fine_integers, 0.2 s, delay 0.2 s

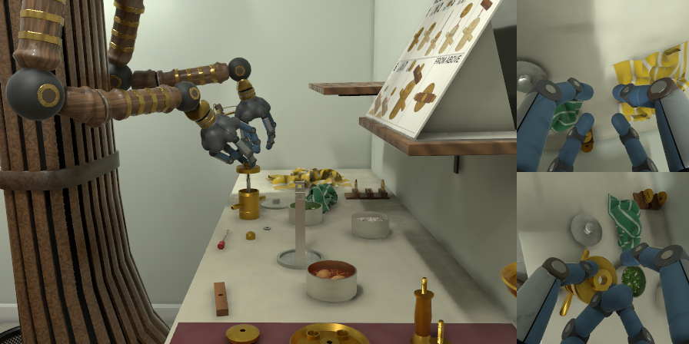R 366 186 961, 51 49 -71, 68 -73 -2, 26, tips 0 -22 181, 45 0 179, -3 23 178, 25 0 126. L 379 486 967, 24 20 -95, -72 70 -4, 44, tips 0 32 179, 32 0 179, 0 -31 179, -32 0 179. Camera 588 -1237 1209, -13 97 -19, 99 13 -2
36572,18613,96056,-24793,-9701,-10091,2578,0,-2202,18068,4491,2,17920,-340,2337,17783,2471,2,12606,37912,48613,96725,-11131,26076,1235,4358,0,3189,17888,3150,43,17927,49,-3129,17876,-3171,-12,17907

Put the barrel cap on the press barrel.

36491,18616,94175,-24789,-9700,-10096,1106,0,-1312,17693,4456,2,17910,-166,1330,17307,2484,2,12575,37930,48625,96713,-11130,26075,1243,4366,0,3198,17888,3162,43,17924,49,-3141,17872,-3182,-12,17904
